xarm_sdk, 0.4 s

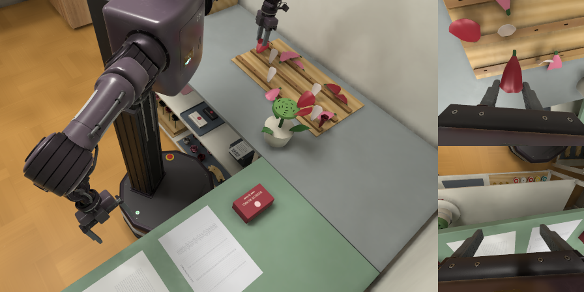R 69 -450 831, 42 0 -91, 42 89 19, 110. L 244 546 928, 0 -17 -99, 68 -72 13, 43. Base. Camera 445 -725 1822, -15 57 -81, 93 36 8
right.set_servo_cartesian([69.2, -450.0, 830.5, 168.0, 21.9, 150.0])
right.set_gripper_position(850)
left.set_servo_cartesian([244.1, 545.8, 928.4, 172.7, 6.7, 42.7])
left.set_gripper_position(333)
base.move(0.0, 0.0, 0.0)

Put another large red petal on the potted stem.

right.set_servo_cartesian([68.6, -450.0, 830.6, 168.1, 21.9, 150.0])
left.set_servo_cartesian([289.9, 450.7, 962.7, 171.3, 14.9, 51.5])
left.set_gripper_position(302)
